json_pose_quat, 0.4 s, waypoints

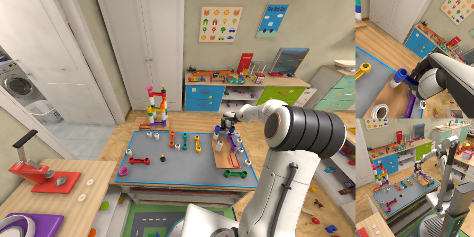R 733 49 952, -1 0 -100, 96 29 -1, 18, tips 21 47 176, 33 86 178, 9 86 178, -14 61 79, -31 60 72. Base. Camera 21 183 1633, 70 24 -68, 32 -95 0
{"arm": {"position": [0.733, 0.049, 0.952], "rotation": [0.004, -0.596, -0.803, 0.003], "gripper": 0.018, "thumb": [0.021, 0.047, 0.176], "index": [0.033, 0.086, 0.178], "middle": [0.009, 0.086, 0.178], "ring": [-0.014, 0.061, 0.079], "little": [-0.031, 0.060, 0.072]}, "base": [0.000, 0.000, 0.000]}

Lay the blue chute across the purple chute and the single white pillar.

{"arm": {"position": [0.741, 0.042, 0.941], "rotation": [-0.002, -0.596, -0.803, 0.003], "gripper": 0.003, "thumb": [0.022, 0.056, 0.173], "index": [0.033, 0.081, 0.176], "middle": [0.009, 0.081, 0.176], "ring": [-0.014, 0.060, 0.079], "little": [-0.031, 0.059, 0.072]}}
